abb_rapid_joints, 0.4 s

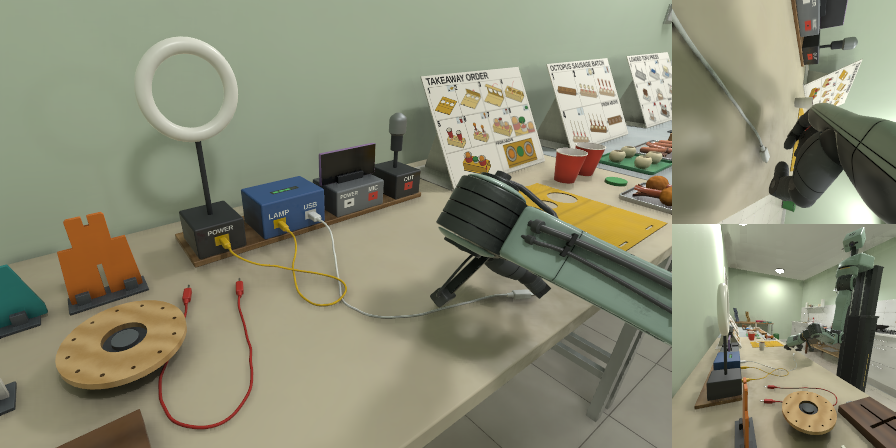R joints -25 3 104 -60 -107 19, 468 -30 37, -37 -64 -67, 87 -50 0, 13, tips 22 34 129, 23 79 131, 8 52 90, -13 48 80. Torso joints 650. Camera 228 492 378, 74 -50 -45, -57 -82 -1
MoveAbsJ [-25.0,3.2,104.0,-60.5,-106.9,18.7], vmax, fine, tool0;
g_MoveTo 12.9;
Set_thumb [22.4,33.8,128.7];
Set_index [23.3,79.3,130.8];
Set_middle [8.1,52.1,89.6];
Set_ring [-13.3,48.2,79.7];
Set_torso [650.4];

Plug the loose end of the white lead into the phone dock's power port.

MoveAbsJ [-25.0,3.3,103.2,-60.4,-106.7,19.1], vmax, fine, tool0;
g_MoveTo 12.5;
Set_thumb [22.6,33.5,128.5];
Set_index [22.5,79.0,130.7];
Set_middle [8.1,52.5,89.1];
Set_ring [-13.3,48.2,79.9];
